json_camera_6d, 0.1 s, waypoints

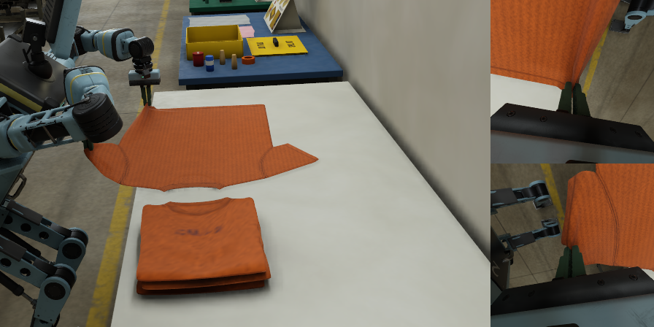R -469 -52 1849, 3 91 42, 100 -5 3, 3. L -369 -230 2328, 4 91 41, -100 5 -2, 5. Base. Camera 1584, -3 -91 -41
{"right": {"position": [-0.469, -0.052, 1.849], "rotation": [-0.045, -0.422, 0.906, 0.998, -0.048, 0.027], "gripper": 0.003}, "left": {"position": [-0.369, -0.230, 2.328], "rotation": [0.040, 0.410, -0.911, -0.998, 0.052, -0.020], "gripper": 0.005}, "base": [0.000, 0.000, 0.000]}

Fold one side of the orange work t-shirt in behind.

{"right": {"position": [-0.453, -0.074, 1.840], "rotation": [-0.046, -0.417, 0.908, 0.998, -0.051, 0.027], "gripper": 0.000}, "left": {"position": [-0.364, -0.238, 2.325], "rotation": [0.040, 0.412, -0.910, -0.999, 0.019, -0.035], "gripper": 0.007}, "base": [0.000, 0.000, 0.000]}
